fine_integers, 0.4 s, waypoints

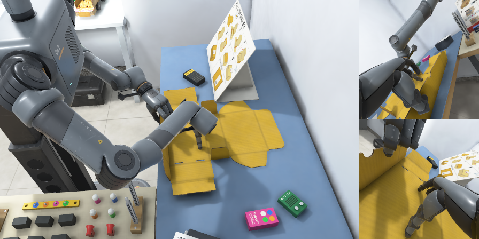R 503 -9 15, 0 4 -100, 3 100 4, 69, tips 17 -14 120, 28 99 125, 6 44 75, -13 40 67. L 374 18 74, 32 -38 -86, -55 66 -50, 39, tips 18 -8 115, 27 -83 116, 6 -44 75, -13 -40 67. Base. Camera 456 -792 932, -2 69 -72, 100 -5 -8
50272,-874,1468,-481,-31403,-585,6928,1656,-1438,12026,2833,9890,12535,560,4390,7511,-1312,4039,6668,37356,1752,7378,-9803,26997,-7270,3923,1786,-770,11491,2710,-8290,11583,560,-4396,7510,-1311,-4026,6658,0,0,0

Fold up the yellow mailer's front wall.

50152,-1528,-172,-498,-31373,9,5431,1719,-1504,12007,2673,8777,12719,560,4391,7521,-1315,4055,6662,40564,1297,7132,-6386,28410,-8166,3473,1493,-1262,11371,2730,-8342,11580,560,-4397,7528,-1317,-4038,6632,0,0,-1
